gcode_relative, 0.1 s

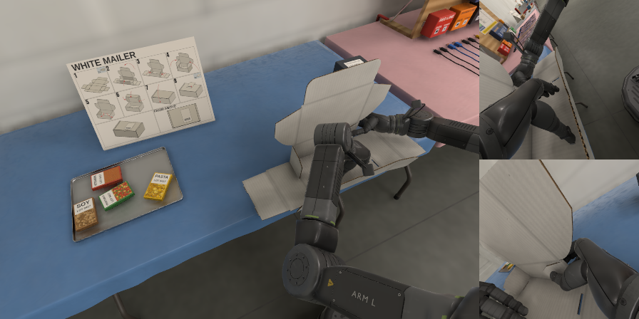R 597 -60 814, -5 97 -24, 100 7 7, 4, tips 18 31 124, 27 50 124, 7 49 125, -12 49 120, -28 87 110. L 459 24 801, 0 0 -100, -11 99 0, 96, tips 15 11 123, 21 -103 125, 4 -104 126, -13 -105 122, -27 -102 104. Base. Camera 141 470 1454, 60 -20 -77, -39 -92 -6

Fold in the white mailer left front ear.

T1 G91 G1 X0.0 Y0.0 Z0.0 A0.0 B0.0 C0.0 S0.0
T2 G91 G1 X0.9 Y1.0 Z9.1
T2 M100 (thumb) -0.1 3.6 -2.8
T2 M100 (index) 0.0 -4.5 -2.8
T2 M100 (middle) 0.0 -5.0 -2.0
T2 M100 (ring) 0.0 -4.9 -1.0
T2 M100 (little) -0.8 -4.7 -3.7
